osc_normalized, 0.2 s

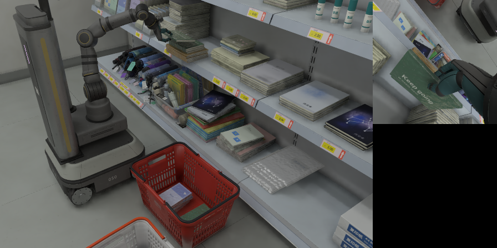R 507 -44 745, 97 1 -24, -24 1 -97, 5, tips 13 34 103, 17 51 105, 3 51 105. Base. Camera -456 -1560 1378, 48 68 -56, 82 -58 0

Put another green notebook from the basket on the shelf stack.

[0.044, -0.002, -0.119, 0.003, -0.097, -0.002, 1.00, 0.000, 0.000, 0.000, 0.000, 0.000, 0.000, 0.000, 0.000, 0.000, 0.000, 0.000, 0.000]
